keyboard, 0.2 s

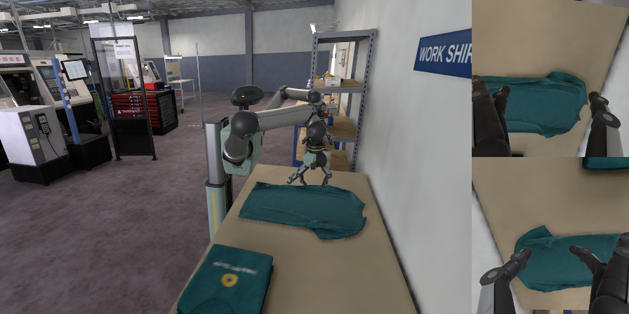R 317 504 949, 4 100 -1, -95 4 30, 60, tips 0 -39 145, 23 103 129, 0 38 146, -23 100 131. L 526 527 1554, 6 100 -3, 95 -7 -30, 126, tips 0 74 145, 23 -102 130, 0 -74 147, -23 -99 132. Base. Camera 822, -1 36 93, 100 3 0

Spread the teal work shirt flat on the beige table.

R> d1 f3 w1 x3 thumb 0 3 0 middle 0 -3 0 ring 0 -1 1 L> f3 s1 thumb 0 -5 1 middle 0 4 0
